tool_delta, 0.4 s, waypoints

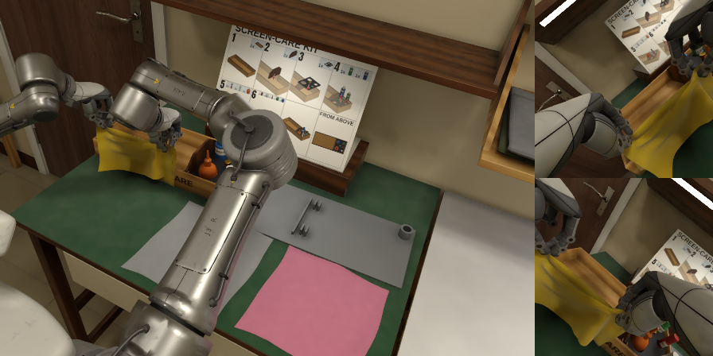R -200 673 879, 6 99 11, 29 -12 95, 0, tips 18 46 133, 26 62 135, 7 62 135, -11 47 60. L -375 673 958, 5 99 11, -53 12 -84, 0, tips 18 -48 132, 26 -61 135, 6 -58 134, -11 -47 60. Base. Camera 800, 6 65 76, 100 -9 0

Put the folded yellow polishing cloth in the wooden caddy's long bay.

R491576562494500500500t501513495i498493497m500494497r500500500 L490424562506499500500t500490496i499508497m500505498r500500500 B500500500
